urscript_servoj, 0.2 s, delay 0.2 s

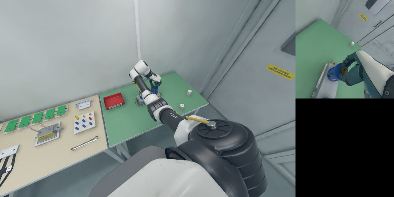R joints 43 11 56 -29 -107 95, 524 -435 143, 0 1 -100, -34 -94 -1, 18, tips 16 30 124, 24 63 125, 7 64 125, -10 40 63, -21 39 57. Torso joints 453. Base. Head -34 50. Camera 57 -48 701, 53 -36 -77, -56 -83 0
servoj([0.7579, 0.1940, 0.9832, -0.5075, -1.8590, 1.6542])
rq_move(206)
set_thumb([0.016, 0.030, 0.124])
set_index([0.024, 0.063, 0.125])
set_middle([0.007, 0.064, 0.125])
set_ring([-0.010, 0.040, 0.063])
set_little([-0.021, 0.039, 0.057])
set_torso([0.453])
set_base([0.000, 0.000, 0.0000])
set_head([-0.5971, 0.8736])

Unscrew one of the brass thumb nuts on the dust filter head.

servoj([0.6252, 0.2136, 1.2149, -0.4768, -1.7569, 1.3654])
rq_move(245)
set_thumb([0.016, 0.048, 0.119])
set_index([0.023, 0.053, 0.122])
set_middle([0.006, 0.054, 0.122])
set_ring([-0.010, 0.041, 0.058])
set_little([-0.021, 0.039, 0.053])
